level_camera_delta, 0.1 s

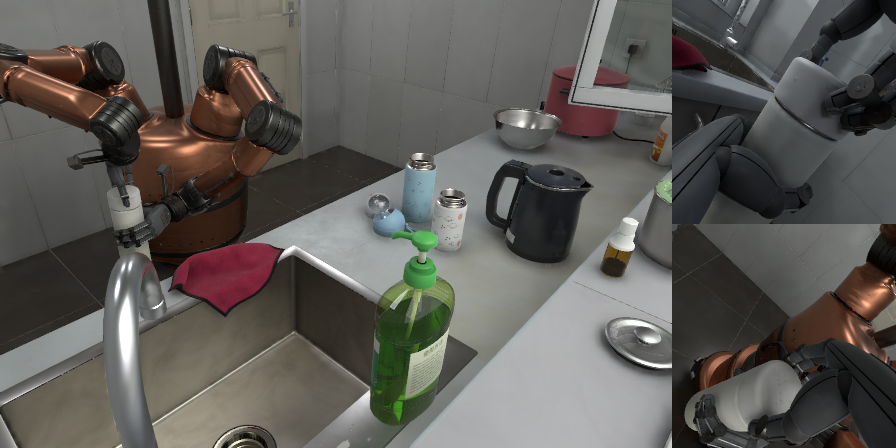R -442 477 920, 1 100 0, -50 1 87, 55, tips 11 4 105, 19 72 105, 4 73 105, -11 67 102. L -463 554 911, -92 9 -39, -39 0 92, 36, tips 12 -15 103, 17 -65 103, 4 -62 104, -10 -66 102. Camera 575, 1 50 86, 100 -2 0

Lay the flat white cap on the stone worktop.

R503499501499447500485t499544488i498476496m500484497r500494499 L497499500501500499485t503464488i500521496m500508497r500507499
